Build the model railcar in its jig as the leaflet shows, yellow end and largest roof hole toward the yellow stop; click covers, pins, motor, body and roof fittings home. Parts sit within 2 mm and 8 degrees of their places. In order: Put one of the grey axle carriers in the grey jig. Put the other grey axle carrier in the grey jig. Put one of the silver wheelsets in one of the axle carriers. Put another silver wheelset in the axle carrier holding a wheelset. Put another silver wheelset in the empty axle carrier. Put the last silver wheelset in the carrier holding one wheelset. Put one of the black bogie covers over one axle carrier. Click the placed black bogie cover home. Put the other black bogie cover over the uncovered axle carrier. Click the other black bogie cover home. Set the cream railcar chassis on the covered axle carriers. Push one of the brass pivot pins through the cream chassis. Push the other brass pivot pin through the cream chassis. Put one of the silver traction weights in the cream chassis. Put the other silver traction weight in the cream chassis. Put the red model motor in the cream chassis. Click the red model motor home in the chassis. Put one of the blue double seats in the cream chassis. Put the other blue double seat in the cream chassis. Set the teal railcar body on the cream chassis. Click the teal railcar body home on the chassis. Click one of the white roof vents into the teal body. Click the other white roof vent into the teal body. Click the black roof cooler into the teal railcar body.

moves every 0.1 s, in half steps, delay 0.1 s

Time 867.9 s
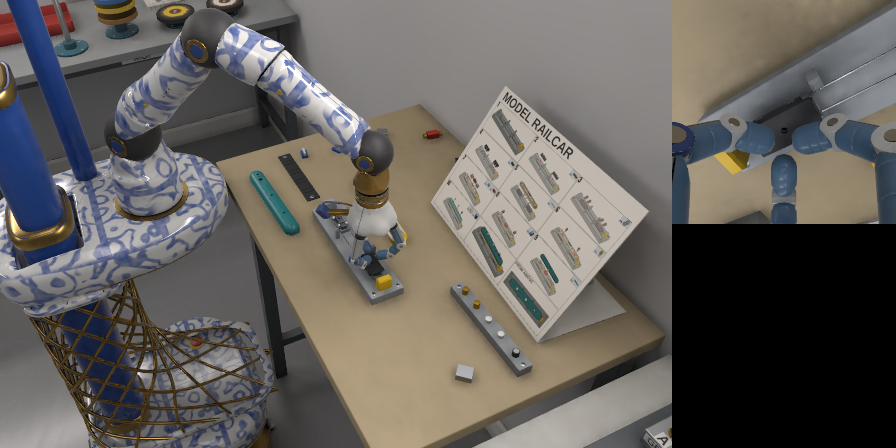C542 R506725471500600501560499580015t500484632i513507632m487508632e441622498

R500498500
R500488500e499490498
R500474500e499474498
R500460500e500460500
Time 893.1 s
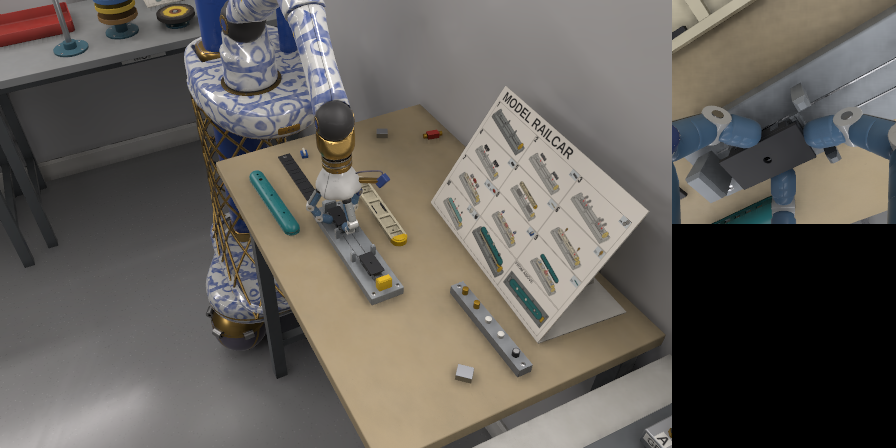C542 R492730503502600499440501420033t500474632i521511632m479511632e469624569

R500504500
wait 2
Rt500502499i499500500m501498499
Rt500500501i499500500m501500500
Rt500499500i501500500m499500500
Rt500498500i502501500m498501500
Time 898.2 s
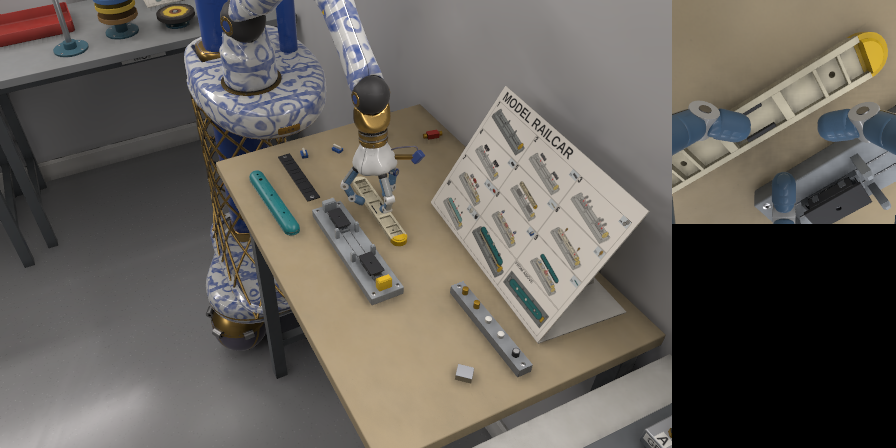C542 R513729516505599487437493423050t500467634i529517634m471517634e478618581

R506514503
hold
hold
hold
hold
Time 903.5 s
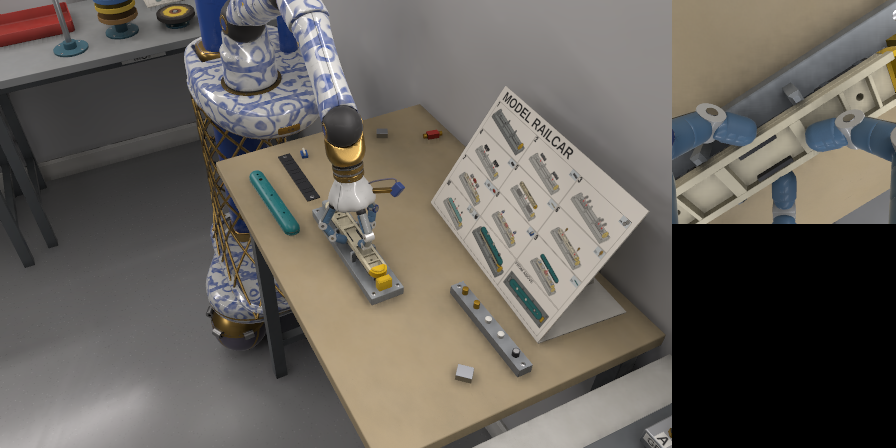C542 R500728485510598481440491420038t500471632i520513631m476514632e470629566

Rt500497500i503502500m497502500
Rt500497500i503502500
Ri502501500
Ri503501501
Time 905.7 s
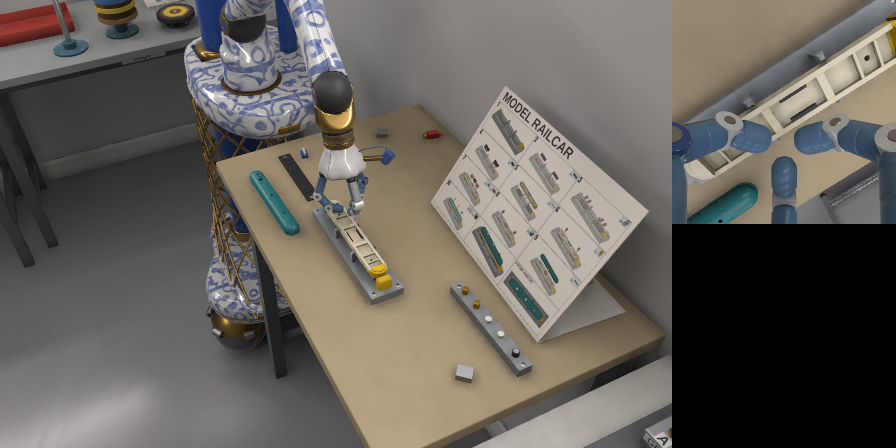C542 R496715495509598481440491420017t500482632i514508631m487508631e467616575

B499494500
B498483501
B497471501
B496461501
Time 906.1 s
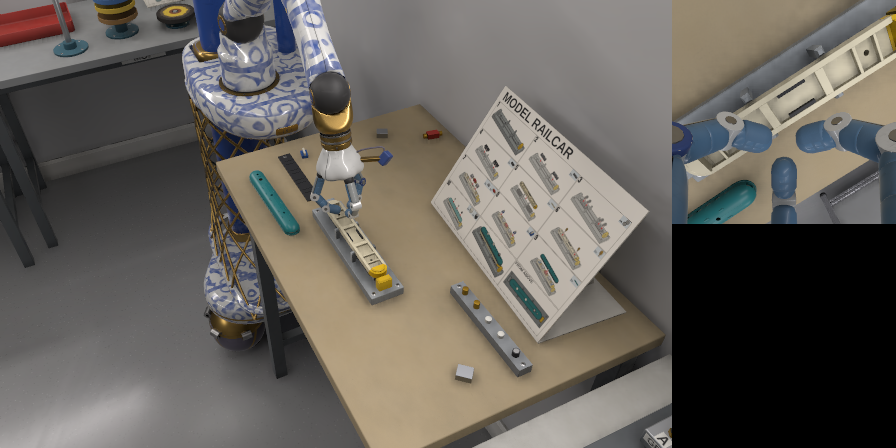C542 R493715494509598481440490420019t500482633i515509633m485509632e464616574

B495454501
B494450502
B494451502
B495455501
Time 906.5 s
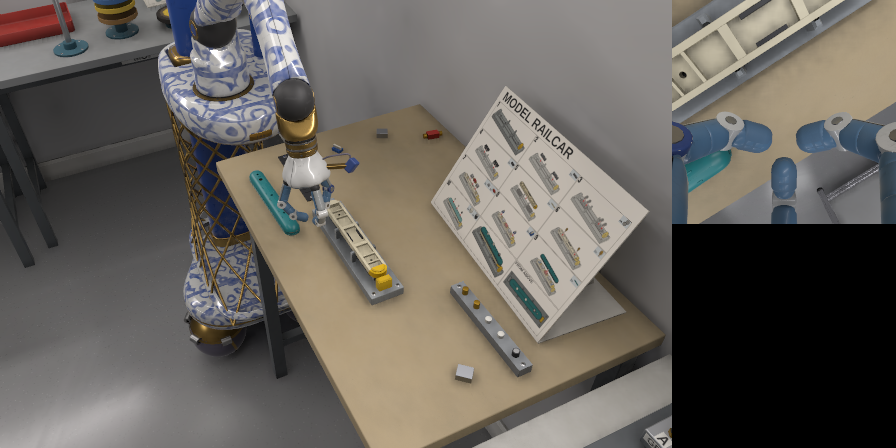C542 R476715489509598481441490420019t500482633i515509633m485509632e447616569

B496463501
B497472501
B498485500
B499494502
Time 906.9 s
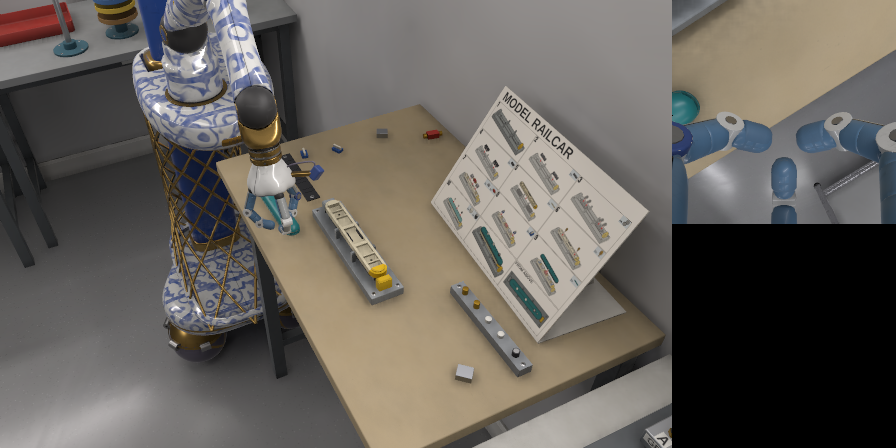C542 R461715484510598481441491420019t500482633i515509633m485509632e432616564

B500497507
B500494514
B500491520
B500487527
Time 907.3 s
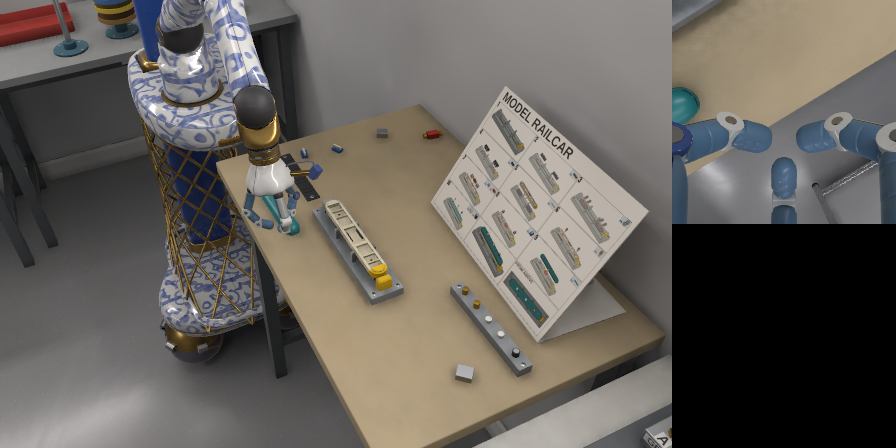C542 R462715485510598482443491419019t500482633i515509633m485509632e431616564

B501484534
B501482541
B501479547
B501476553
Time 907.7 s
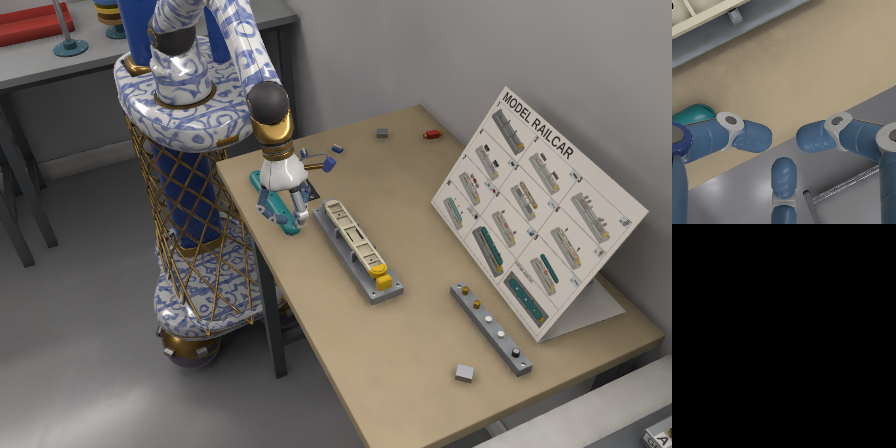C542 R469715489512598483450491414019t500482633i515509633m485509632e431616565

B501473559
B501471564
B501468569
B502466573
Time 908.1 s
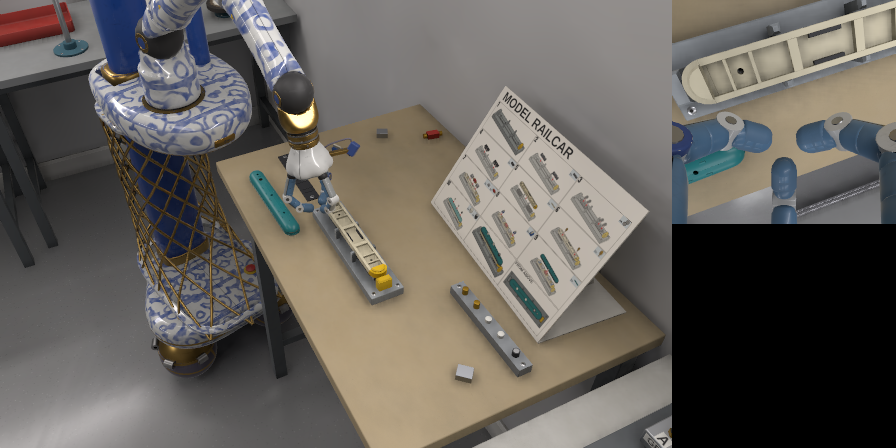C542 R483715499514598485466491407019t500482633i515509633m485509632e432616567

B502464577
B502463580
B503462583
B503462584
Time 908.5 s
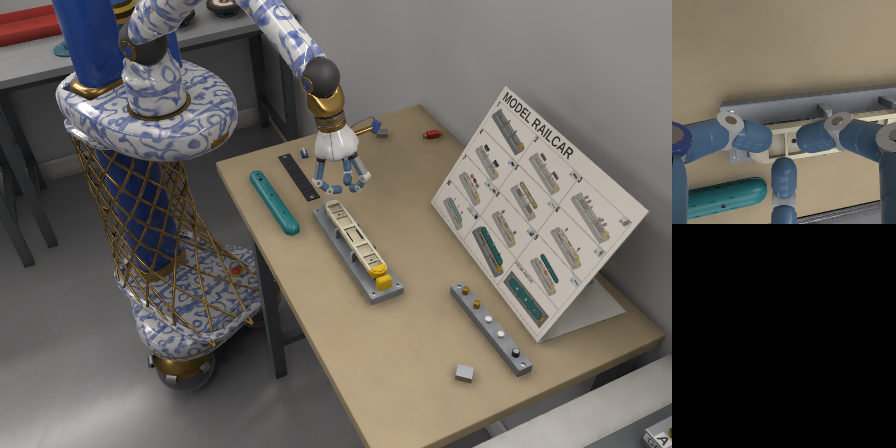C542 R497715515517598488487491401019t500482633i515509633m485509632e432616571

B503461586
B503460587
B503459588
B502459588
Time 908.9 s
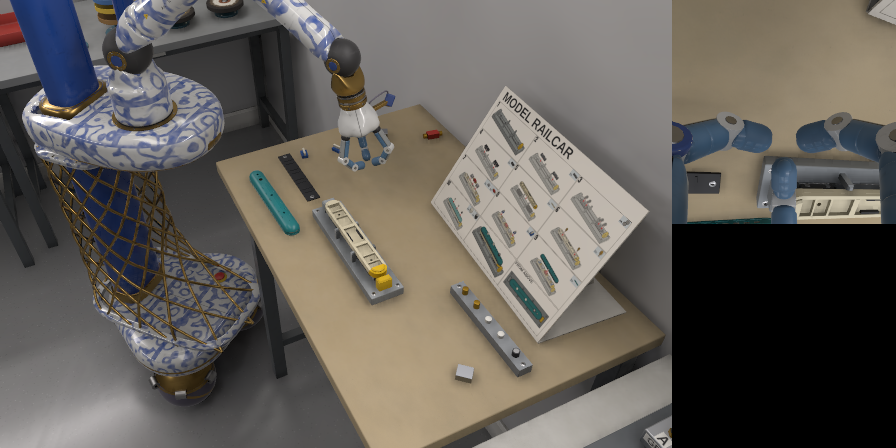C542 R508715536520598493512490401019t500482633i515509633m485509632e432616574

B502460587
B503461586
B503461584
B503462582
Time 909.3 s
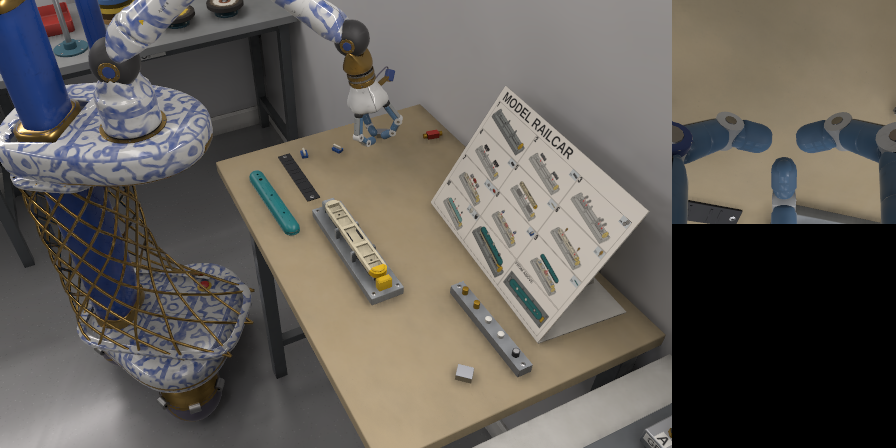C542 R514715560521598498537490407019t500482633i515509633m485509632e431616577

B502464578
B502466575
B502467571
B502469567
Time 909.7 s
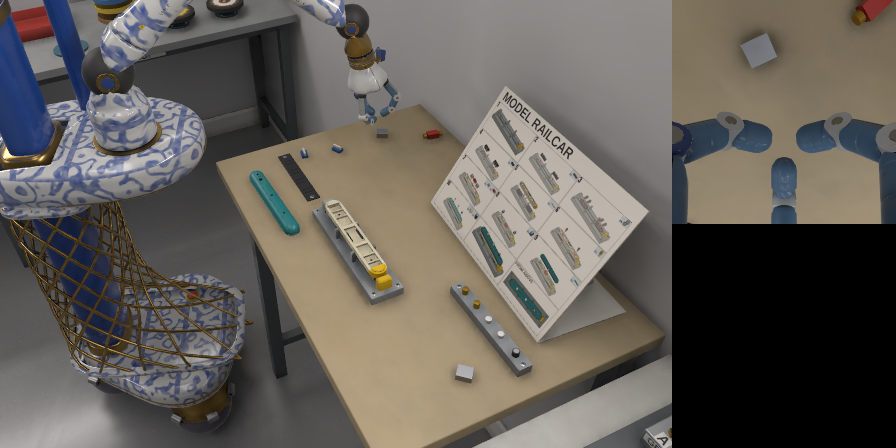C542 R514715582521598503557490418019t500482633i515509633m485509632e429616580

B501472562
B501474557
B501476551
B501479545
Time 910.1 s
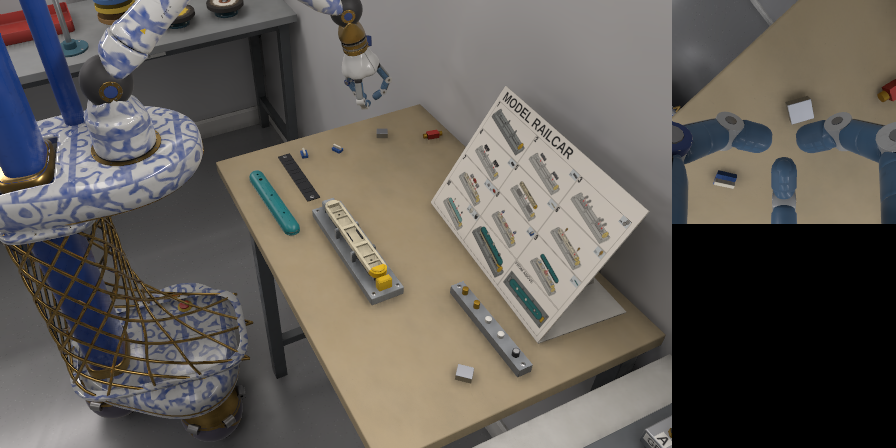C542 R511715598520598506570490429019t500482633i515509633m485509632e427616582

B500482538
B500485532
B500489525
B500492518
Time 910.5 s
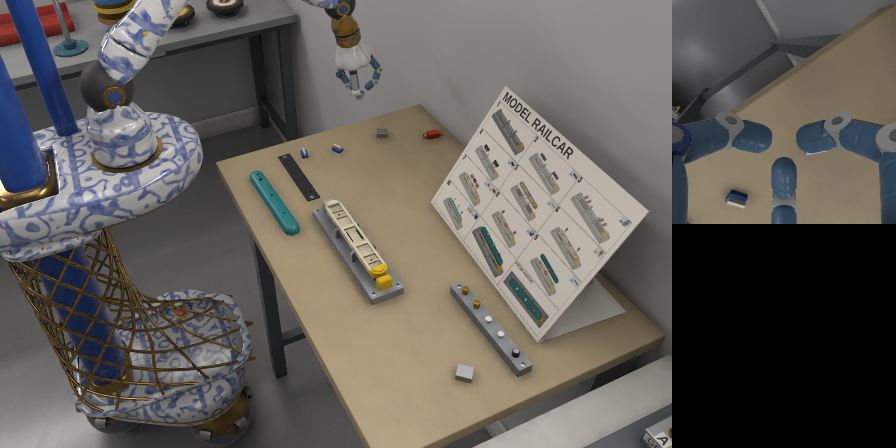C542 R506715610519598509579490439019t500482633i515509633m485509632e426616583

B500495511
B500497505
B501493501
B501484500
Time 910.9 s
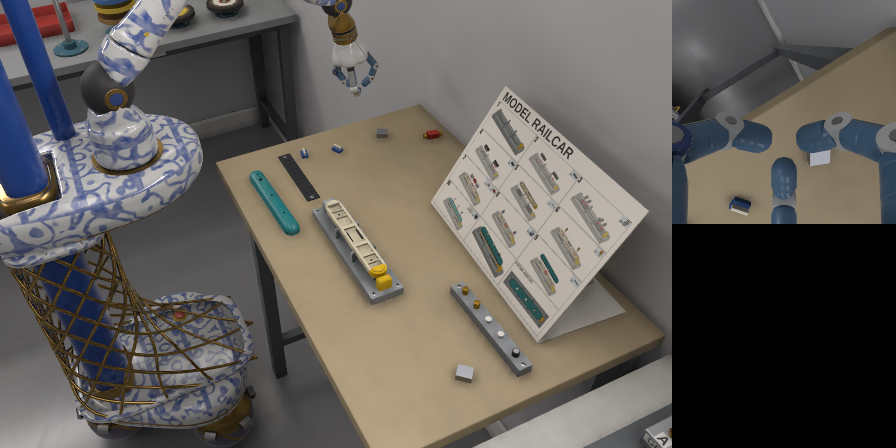C542 R505715613519598510581490442019t500482633i515509633m485509632e425616583

B502473499
B503464499
B504455499
B505447500
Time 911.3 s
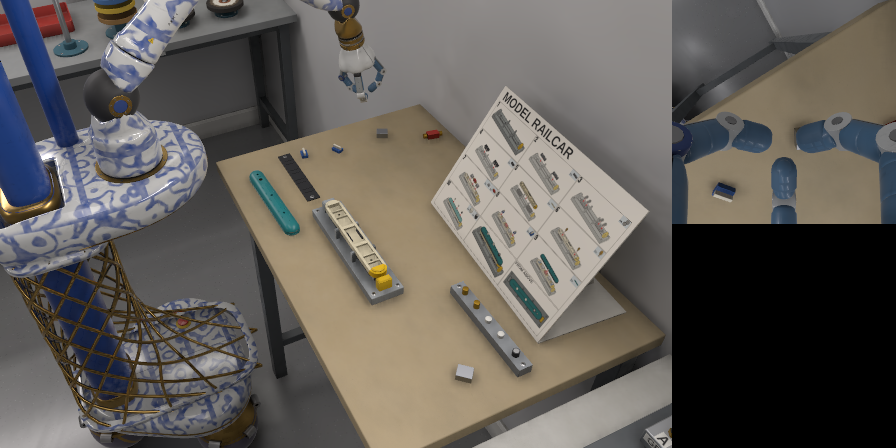C542 R510715604519598510581490442019t500482633i515509633m485509632e430616574

B505442500
B505438500
B505437499
B506437499
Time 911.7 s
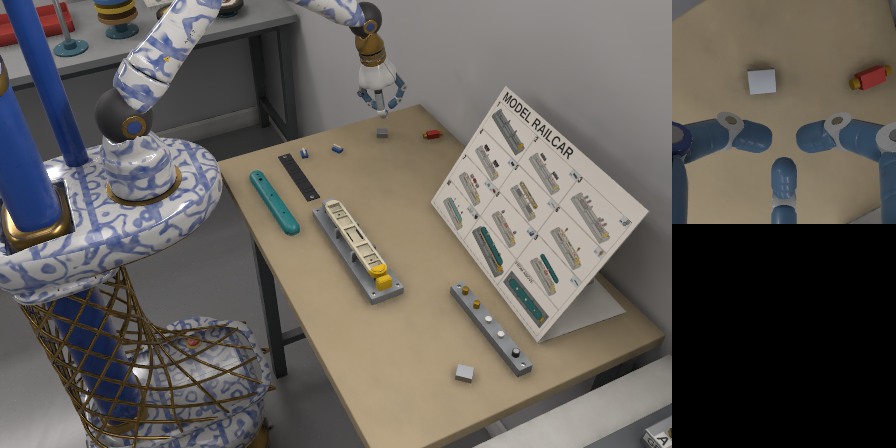C542 R521715583519598510581490442019t500482633i515509633m485509632e442616553

B506440499
B505444500
B504451500
B503459500
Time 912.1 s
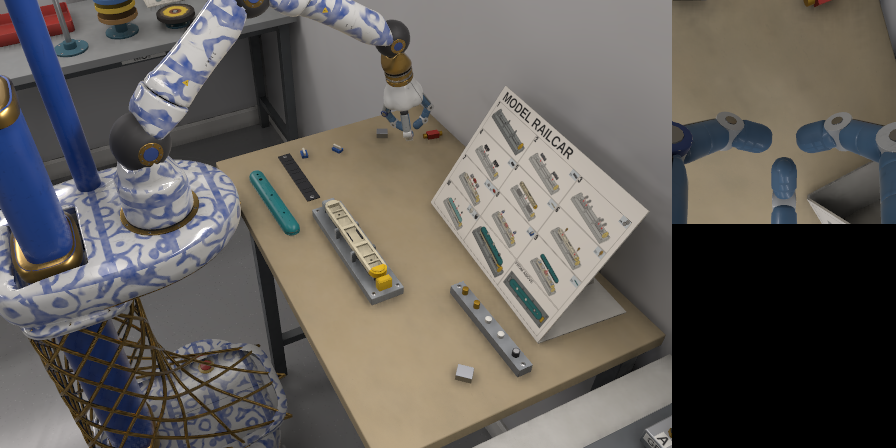C542 R534715561518598510581491442019t500482633i515509633m485509632e454616531

B503469500
B502480500
B501491499
hold
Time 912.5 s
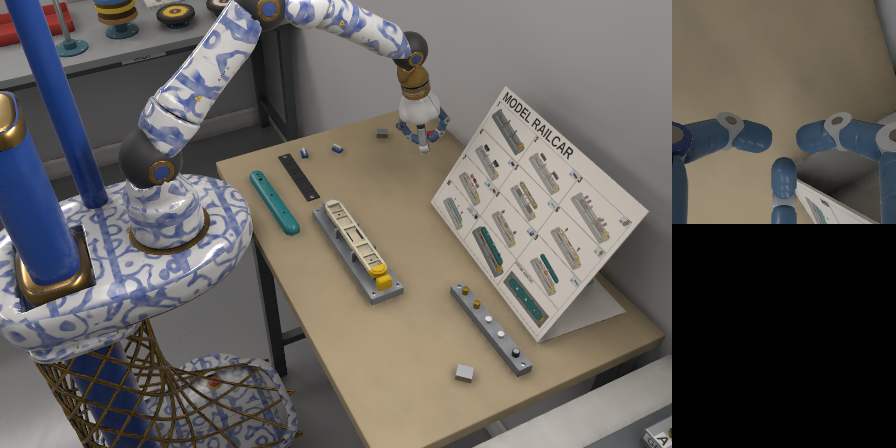C542 R541715549518598510581491442019t500482633i515509633m485509632e461616519

hold
hold
R501484488500498500500
R504468473498496501500
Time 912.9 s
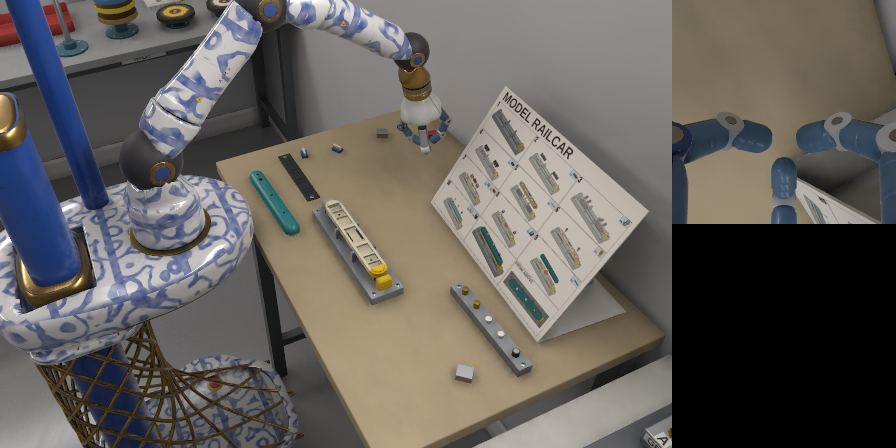C542 R541715548519598510580491441019t500482633i515509633m485509632e461616518

R508460439496492502500
R512462405496488505500
R516470382494484506500
R519478371492482507500
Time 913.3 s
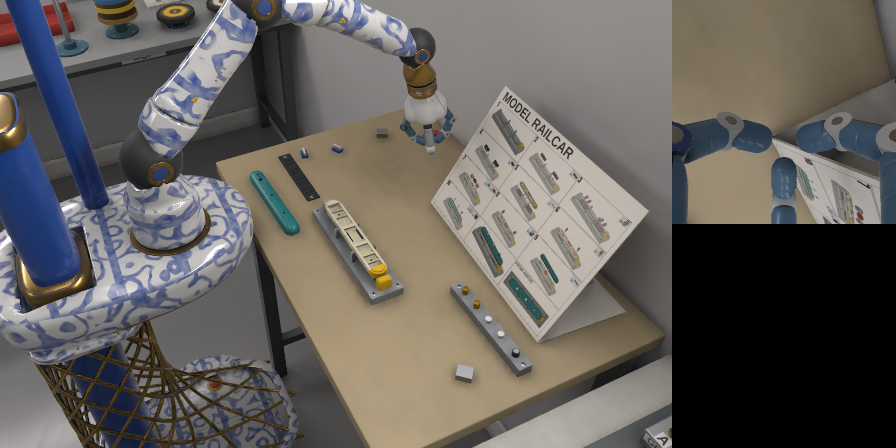C542 R542708537517598509584491446019t500482633i515509633m485509632e460612512

R518488370492482507500
R517494368495482507500
R517500368495482507500
R520506369493482508500
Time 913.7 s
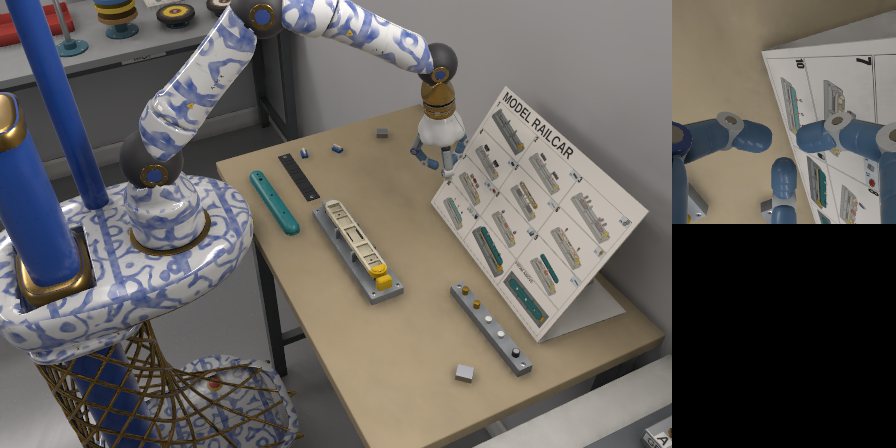C542 R545705510512599507591492458019t500482633i515509633m485509632e463611499

R518510370492482507500
R518514370494482506500
R515522369494482506500
R516530371495482507500
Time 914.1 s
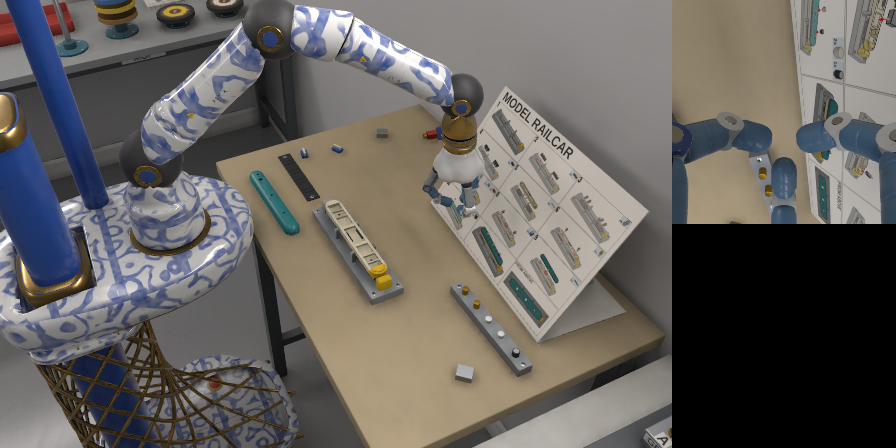C542 R548707482506600505596495471019t500482633i515509633m485509632e469615488

R517540377495482507500
R517550384496484505500
R513562406497488504500
R508566432496490502500
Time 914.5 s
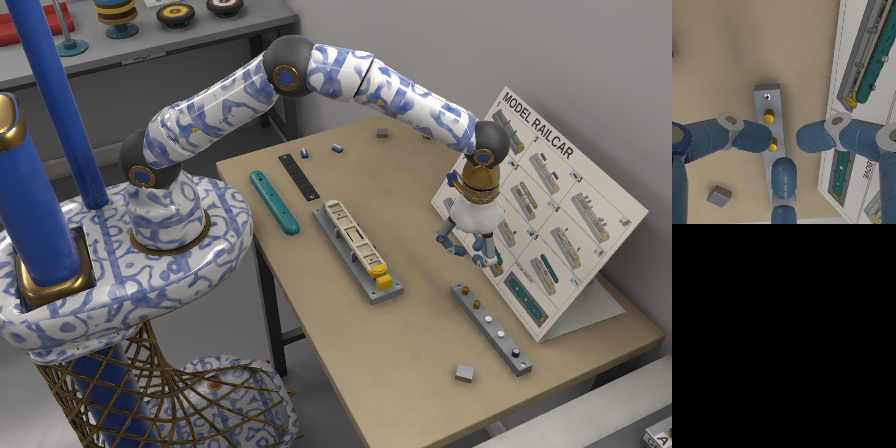C542 R551715456501600503599500484019t500482633i515509633m485509632e477626475

R505554463
R501536486497498499500
R500518496
R500506500500500500500
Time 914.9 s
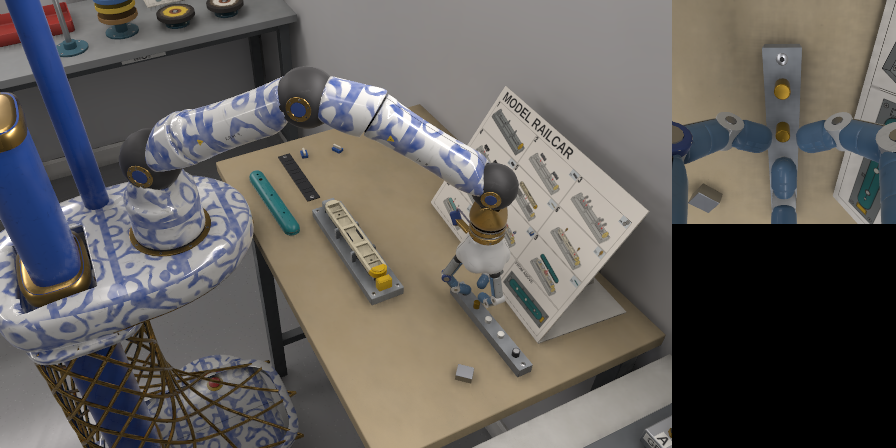C542 R552726446499600501599501489019t500482633i515509633m485509632e481634470

hold
hold
R502508495
R503518489
